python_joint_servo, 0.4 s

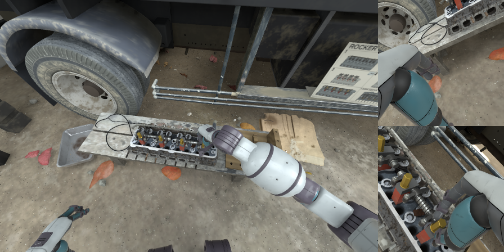R joints 48 39 -40 123 14 -72 39, 600 -121 520, 0 0 -100, 97 23 0, 6, tips 17 40 153, 32 75 155, 9 56 87. L joints -28 31 25 135 30 -37 10, 282 423 493, 0 0 -100, -100 0 0, 119, tips 21 13 152, 30 -130 154, 6 -130 154. Torso joints 253. Base. Head -6 55. Camera 257 -7 1189, 57 -6 -82, -10 -100 0
right.servo_j([0.830, 0.682, -0.699, 2.147, 0.242, -1.253, 0.682])
right.gripper.move(0.006)
right.move_thumb(0.017, 0.040, 0.153)
right.move_index(0.032, 0.075, 0.155)
right.move_middle(0.009, 0.056, 0.087)
left.servo_j([-0.495, 0.536, 0.432, 2.354, 0.528, -0.650, 0.175])
left.gripper.move(0.119)
left.move_thumb(0.021, 0.013, 0.152)
left.move_index(0.030, -0.130, 0.154)
left.move_middle(0.006, -0.130, 0.154)
torso.move(0.253)
base.move(0.000, 0.000, 0.000)
head.move(-0.100, 0.965)

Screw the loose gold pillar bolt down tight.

right.gripper.move(0.000)
right.move_thumb(0.017, 0.054, 0.152)
right.move_index(0.033, 0.060, 0.153)
right.move_middle(0.009, 0.056, 0.086)
